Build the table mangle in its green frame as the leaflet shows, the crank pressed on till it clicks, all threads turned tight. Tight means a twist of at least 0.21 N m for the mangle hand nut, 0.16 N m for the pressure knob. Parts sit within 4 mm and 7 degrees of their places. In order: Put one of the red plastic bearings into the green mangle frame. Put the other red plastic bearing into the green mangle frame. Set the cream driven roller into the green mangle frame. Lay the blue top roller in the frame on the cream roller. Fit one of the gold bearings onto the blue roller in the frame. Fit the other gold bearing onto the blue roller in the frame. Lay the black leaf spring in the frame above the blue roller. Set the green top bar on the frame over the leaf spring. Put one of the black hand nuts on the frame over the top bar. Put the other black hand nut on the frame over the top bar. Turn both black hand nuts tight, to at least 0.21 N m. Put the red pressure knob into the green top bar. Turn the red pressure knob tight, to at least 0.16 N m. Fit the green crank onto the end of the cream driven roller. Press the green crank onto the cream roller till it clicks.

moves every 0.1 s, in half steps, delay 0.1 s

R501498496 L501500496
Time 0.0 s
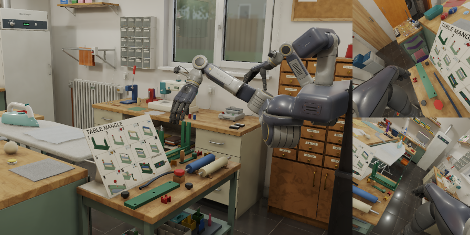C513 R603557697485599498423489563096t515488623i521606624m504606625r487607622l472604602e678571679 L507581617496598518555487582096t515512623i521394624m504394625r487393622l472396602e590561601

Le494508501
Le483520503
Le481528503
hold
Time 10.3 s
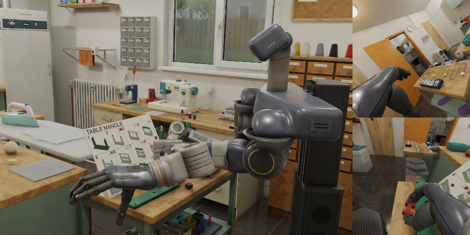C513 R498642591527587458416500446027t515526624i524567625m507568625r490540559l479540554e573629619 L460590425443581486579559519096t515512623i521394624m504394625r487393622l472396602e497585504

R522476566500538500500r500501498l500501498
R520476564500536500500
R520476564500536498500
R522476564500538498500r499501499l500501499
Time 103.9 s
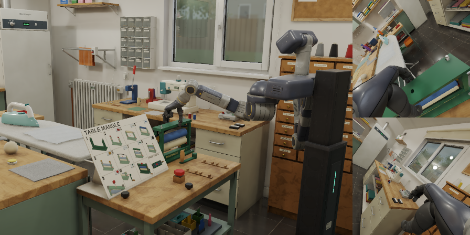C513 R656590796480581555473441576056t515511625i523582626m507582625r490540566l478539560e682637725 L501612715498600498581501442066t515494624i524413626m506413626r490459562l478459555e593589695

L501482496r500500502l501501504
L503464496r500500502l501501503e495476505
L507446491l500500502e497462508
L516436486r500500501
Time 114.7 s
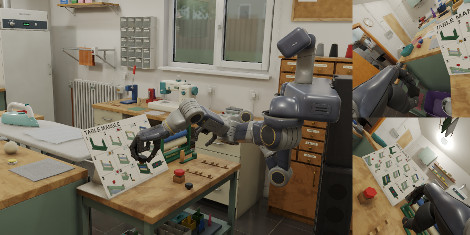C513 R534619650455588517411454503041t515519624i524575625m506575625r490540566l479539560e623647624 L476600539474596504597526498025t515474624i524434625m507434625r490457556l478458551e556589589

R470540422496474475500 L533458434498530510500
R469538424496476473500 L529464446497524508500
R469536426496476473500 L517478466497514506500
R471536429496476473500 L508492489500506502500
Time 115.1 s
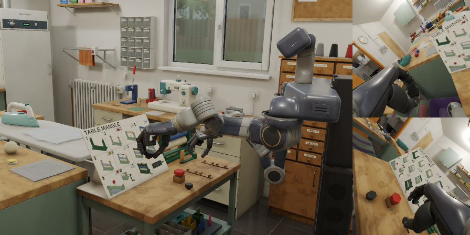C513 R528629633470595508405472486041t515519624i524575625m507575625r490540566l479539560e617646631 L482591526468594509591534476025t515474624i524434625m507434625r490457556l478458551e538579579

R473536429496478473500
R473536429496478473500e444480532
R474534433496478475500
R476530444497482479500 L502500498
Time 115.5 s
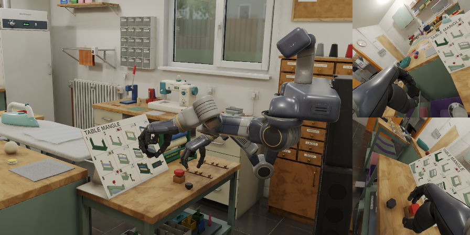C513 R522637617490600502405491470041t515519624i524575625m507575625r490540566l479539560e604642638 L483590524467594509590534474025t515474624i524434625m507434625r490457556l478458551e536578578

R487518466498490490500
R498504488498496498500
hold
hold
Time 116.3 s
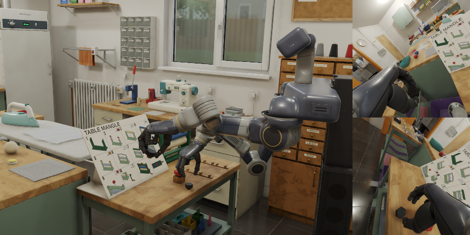C513 R519642609500600500408500461041t515519624i524575625m507575625r490540566l479539560e598640639 L483590524467594510590534474025t515474624i524434625m507434625r490457556l478458551e536578578

hold
hold
R502528500 L502498500
R502556500
R502562500
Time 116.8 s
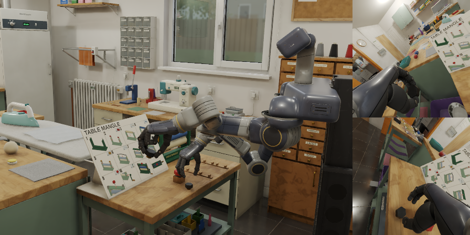C513 R519644609500600500408500462041t515519624i524575625m507575625r490540566l479539560e600641639 L483590524467594510590534474025t515474624i524434625m507434625r490457556l478458551e536578578

R502550500
R504530501
Lt503484496m499508497
hold
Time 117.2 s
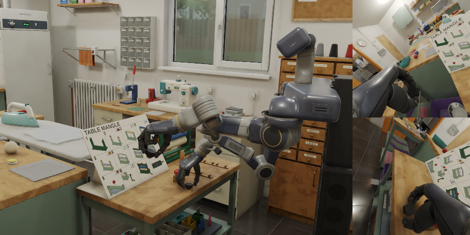C513 R519655609500600500408500461041t515519624i524575625m507575625r490540566l479539560e607644635 L483590525467594510590534474025t515474624i524434625m507434625r490457556l478458551e536578578

hold
hold
Rt500504500i500497500m500496500
Rt500510500i500489500m500490500
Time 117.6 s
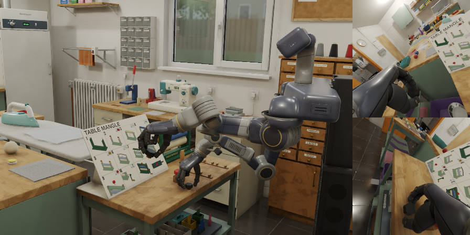C513 R519655609500600500408500462041t515519624i524575625m507575625r490540566l479539560e607644635 L482590525467594510590534474025t516474624i524434625m506434625r490457556l478458551e536578578

Rt500505500i499498500m500498500
Rt500501500i500499500m500498500 Lt500483496i499510498
Rt500501500i500499500m500498500
Rt501508499i500494500m499494499r500501499l500500499
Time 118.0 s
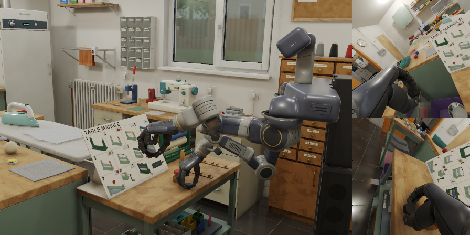C513 R519655609500600500408500461031t515525624i524571625m507570625r490540566l479539560e607644635 L483590525467594510590534474025t516474624i524434625m506434625r490457556l478458551e536578578

Rt501514497i499491499m499492498r500500497l500500497
Rt501517495i499492498m499492497
R500494500m500492497r500500497
R500468500t501517496i499491498m500491497r500500497l501501498
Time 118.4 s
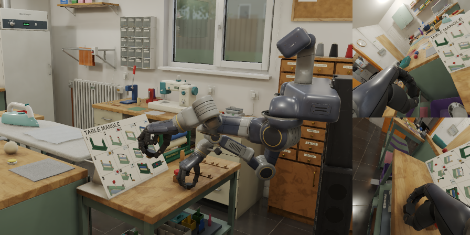C513 R519655609500600500408500461026t515527624i524567626m506567625r490540563l479539557e607644635 L483590525467594510590534474025t515475624i524435626m506434625r490457556l478458551e536578578

R502440500t501516496l501501498
R502420500r500500497l501501498
R502412498r500500497l500500498
R502418498
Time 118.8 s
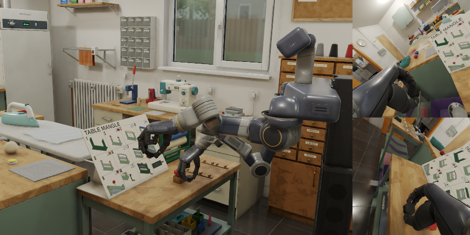C513 R519644609500600500408500462025t515527624i524567626m506567625r490540560l479540555e600641638 L482590525467594510590534474025t515475624i524435626m506434625r490457556l478458551e536578578

R502432498r500501498l500500498
R502460498
hold
Rr499501499l500501499
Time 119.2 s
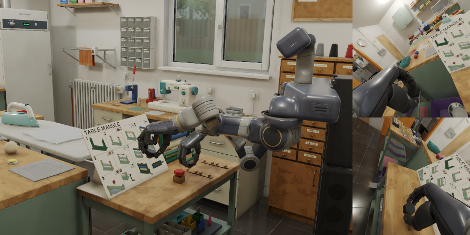C513 R519630609500600500408500462025t515527624i524567626m506567625r491541558l479540553e590635642 L482590525467594510590534474025t515475624i524435626m506434625r490457556l478458551e536578578

hold
hold
Rr500501499l500501499
hold
R502500500
hold
Lt503483496i498510497m500506498
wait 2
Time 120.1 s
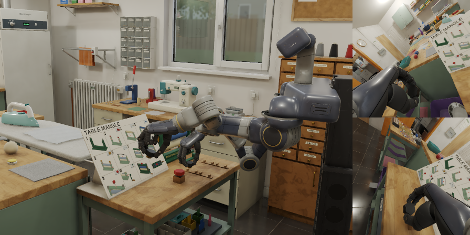C513 R519630609500600500408500461025t515527624i524567626m506567625r490542556l478542551e590635642 L482590525467594510590534474025t515475624i524435626m506434625r490457556l478458551e536578578

B501497498
B505488490
B510474479
B514461469
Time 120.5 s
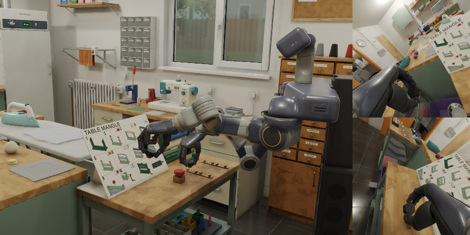C513 R520630611500600501407500463025t515527624i524567626m506567625r490542556l478542551e591635645 L482590527467594510590534473025t515475624i524435626m506434625r490457556l478458551e536578581

L503496517498500500500 B517451462
B518445457
B519443455
L505498493 B518446456
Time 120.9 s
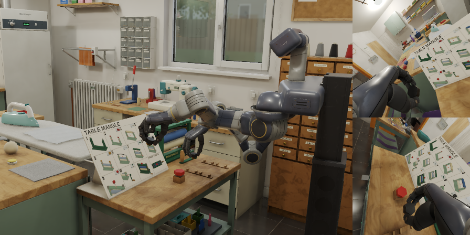C513 R526630645500600500404500473025t515527624i524567626m506567625r490542556l478542551e601635669 L480590566469594513587534463025t515475624i524434626m506434625r490457556l478458551e540578612

B517451460
B514459467
Rt500517495i498490497r500501500 B511470476
B506483486
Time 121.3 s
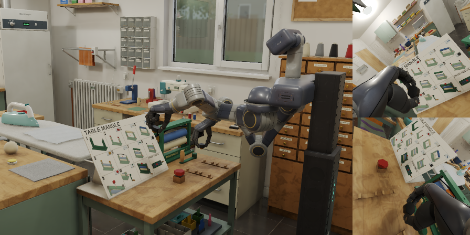C513 R539630679500600500401500485025t515527624i524567626m506567625r490542556l478542551e615635694 L483590606470594517582534453025t515475624i524434626m506434625r490457556l478458551e548578644

hold
R498498490502500498500
R499498494
hold
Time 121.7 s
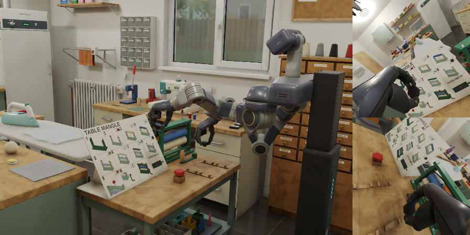C513 R542630685500600500401500487025t514526624i523567625m506567625r490543556l478542551e618635698 L484590613471594518580534451025t516475624i524434626m506434625r490457556l478458551e549578650

Lt501483495
hold
hold
hold
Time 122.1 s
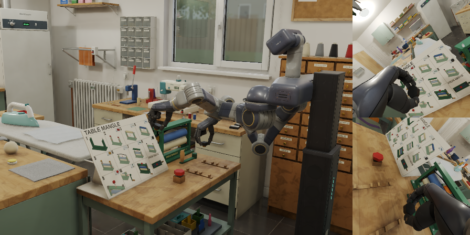C513 R541630685500600500401500487025t514526624i523567625m506567625r490543556l478542551e618635698 L484590614471594518580534451025t515474624i524435626m506434625r490457556l478458551e550578650

hold
hold
R495476521506496513500 L503504533510490504500
R487452545514494528500 L506510566519478507500
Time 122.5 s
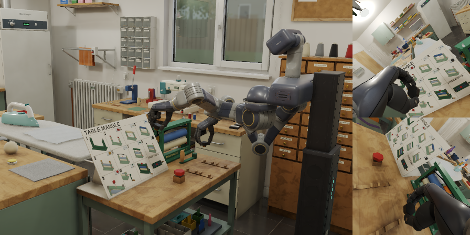C513 R541630685500600500401500487025t514526624i523567625m506567625r490543556l478542551e618635698 L484590613471594518580534451025t515474624i524435626m506434625r490457556l478458551e550578650

R485442556517492535500 L511512583523474508500
R485444556517492535500 L511510585525472508500e636538521
R481442556517492535500 L507512586525470506500e640534508
R479442559517492533500 L505514586522470503500e636528497
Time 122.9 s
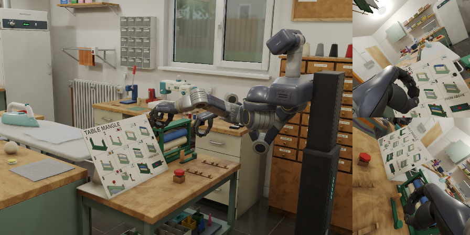C513 R537619697477597511404479481025t514526624i523567625m506567625r490543556l478542551e620634701 L484593630462589527585544473025t515474624i524435626m506434625r490457556l478458551e574586657

R473442569514490528500 L504516590514468498500e621506489
R467444580511488520500t503517496m500492498 L504514594509466491500
R462452589506488503500 L504510594504466484500
R458464591498488488500 L503508587499470480500
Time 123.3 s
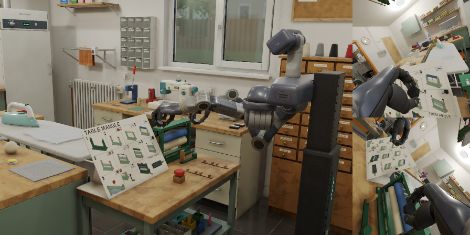C513 R530606712457589518412463470025t514526624i523567625m506567625r490543556l478542551e620631708 L485596650458586528590544499025t515474624i524435625m506434625r490457556l478458551e600586655

R461478581494488475500 L498504577494474477500
R465488565491490468500 L498504564492474474500
R469494558489492464500 L497504556490474472500
R471496554489494464500 L498504552490476472500
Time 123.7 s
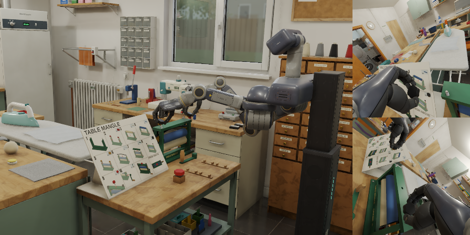C513 R522601730471595511410476464025t515526624i523567625m506566626r490543556l478542551e610613720 L486598668469593517594529517025t515474624i524435625m506434625r490457556l478458551e602577656

R474498551489494468500 L497504548490480474500
R477498545490494472500 L499504544492482476500
R485498532493496479500 L499506546492482476500
R494500513t501517495 L498504550492480474500
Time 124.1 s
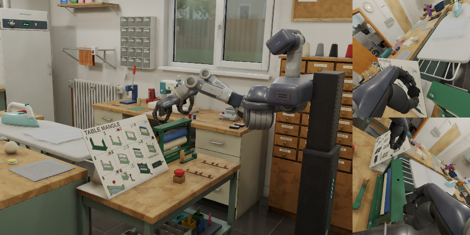C513 R517601741495600501409496460025t515526624i523567625m506566626r490543556l478542551e599591724 L486600679486599506595512530025t515474624i524435625m506434625r490457556l478458551e590574658

L499504542493484479500
L501500520498492490500
hold
Lt503483496i498511496m501506498
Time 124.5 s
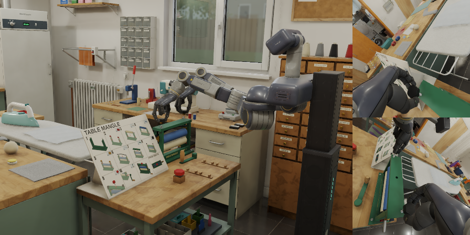C513 R516601743499600500409499459025t515526624i523567625m506566626r490543556l478542551e597586724 L486601687499600500591501541025t515474624i524435625m506434625r490457556l478458551e577570658

R503498496500500498500
L500500498
R501498496500500500500 Lt502488497i499507498m500503499
R501498496
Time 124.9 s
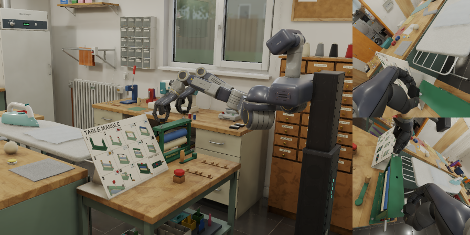C513 R516601743500600500409500459025t515526624i523567625m506566626r490543556l478542551e597586724 L486601687499600500591501541025t515475624i524435625m507434625r490457556l478458551e577569658

hold
hold
hold
R501496494 L503498494
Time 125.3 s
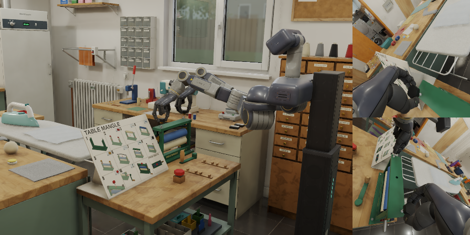C513 R516601743500600500409500459025t515526624i523567625m506566626r490543556l478542551e597586724 L486601687499600500591501541026t515475624i524435625m507434625r490457556l478458551e577570658

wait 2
R503498496
hold
Rt500517495
R501504496 L499504496500500498500
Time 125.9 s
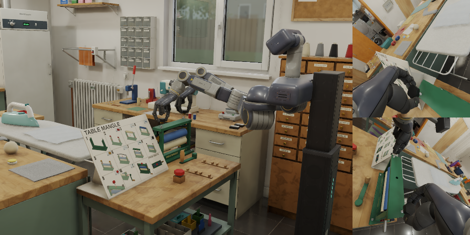C513 R516601743500600500409500459025t515526624i523567625m506566626r490543556l478542551e597586724 L486601687499600500591501541026t515475624i524435625m507434625r490457556l478458551e577570658

R501510496 L497510495e492494499
R501514496 L499514496498500498500e492498499
R502512498 L500514498
R502510498 L501512496
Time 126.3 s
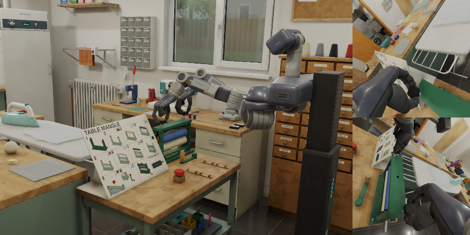C513 R516603743500600500409500459025t514526624i523567625m506567626r490543556l478542551e598587724 L486603687501600499591499541026t515475624i524435625m507434625r490457556l478458551e577569658

R501510496 L501510496
L503506496
hold
hold
